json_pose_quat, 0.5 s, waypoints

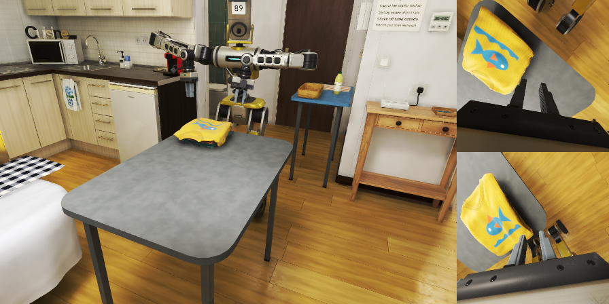R 356 -163 196, 11 9 -99, -46 -88 -14, 26. L 367 130 195, 10 -13 -99, -39 91 -16, 27. Base. Camera 1694 619 545, -84 -34 -41, -39 92 2
{"right": {"position": [0.356, -0.163, 0.196], "rotation": [0.060, -0.968, 0.242, -0.043], "gripper": 0.026}, "left": {"position": [0.367, 0.130, 0.195], "rotation": [0.035, -0.202, 0.976, -0.074], "gripper": 0.027}, "base": [0.000, 0.000, 0.000]}

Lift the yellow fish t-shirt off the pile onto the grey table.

{"right": {"position": [0.346, -0.148, 0.174], "rotation": [0.073, -0.897, 0.429, -0.069], "gripper": 0.038}, "left": {"position": [0.354, 0.115, 0.173], "rotation": [0.057, -0.393, 0.913, -0.091], "gripper": 0.038}}
